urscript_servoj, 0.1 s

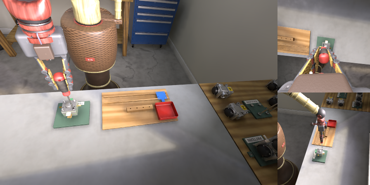R joints 0 16 25 87 -2 51 -13, 633 -7 251, 3 -3 -100, 25 -97 4, 31. Torso joints 263. Camera 952 172 601, -61 17 -77, 12 98 13
servoj([-0.0008, 0.2764, 0.4368, 1.5169, -0.0409, 0.8814, -0.2302])
rq_move(196)
set_torso([0.263])

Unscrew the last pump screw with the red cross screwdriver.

servoj([0.0080, 0.2708, 0.4410, 1.5268, -0.0171, 0.8689, -0.8124])
rq_move(213)
